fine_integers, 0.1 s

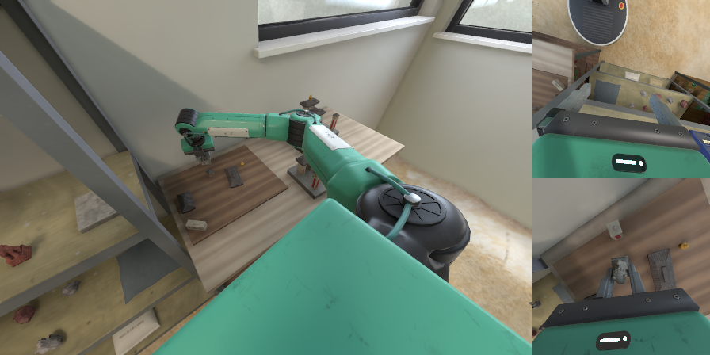R 716 -225 962, 22 -11 -97, -43 -90 0, 27. L 315 280 1222, 0 0 -100, 0 100 0, 110. Base. Head -41 48. Camera 115 -51 1478, 50 -44 -75, -66 -75 0
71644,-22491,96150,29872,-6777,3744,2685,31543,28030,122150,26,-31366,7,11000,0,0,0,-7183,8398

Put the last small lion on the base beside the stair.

67410,-24970,98616,29964,-6464,3751,46,31544,27978,122170,26,-31368,-18,11000,0,0,1,-7181,8397
